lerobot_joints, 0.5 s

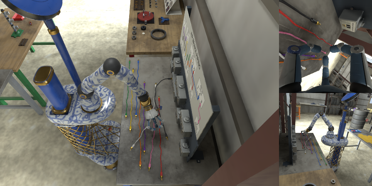R joints 8 35 6 121 78 -40 -14, 546 -181 120, 40 -62 -67, 5 -72 69, 26, tips 0 -21 133, 18 10 132, -19 11 132. Torso joints 572. Base. Camera 475 -745 1305, -4 59 -81, 100 3 -3
{"j1.pos": 8.3, "j2.pos": 34.5, "j3.pos": 5.5, "j4.pos": 121.2, "j5.pos": 78.2, "j6.pos": -40.2, "j7.pos": -14.1, "grip.pos": 19, "thumb_x.pos": 0.0, "thumb_y.pos": -21.0, "thumb_z.pos": 132.6, "index_x.pos": 18.4, "index_y.pos": 10.3, "index_z.pos": 132.4, "middle_x.pos": -18.6, "middle_y.pos": 11.1, "middle_z.pos": 132.5, "t1.pos": 571.7, "forward.pos": 0.0, "left.pos": 0.0, "turn_left.pos": 0.0}

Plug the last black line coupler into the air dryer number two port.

{"j1.pos": 14.8, "j2.pos": 39.8, "j3.pos": 12.0, "j4.pos": 108.9, "j5.pos": 105.4, "j6.pos": -40.2, "j7.pos": -11.9, "grip.pos": 19, "thumb_x.pos": 0.0, "thumb_y.pos": -21.1, "thumb_z.pos": 132.6, "index_x.pos": 18.7, "index_y.pos": 10.8, "index_z.pos": 132.7, "middle_x.pos": -19.2, "middle_y.pos": 11.1, "middle_z.pos": 132.0, "t1.pos": 572.0, "forward.pos": 0.2, "left.pos": 0.1, "turn_left.pos": 0.0}
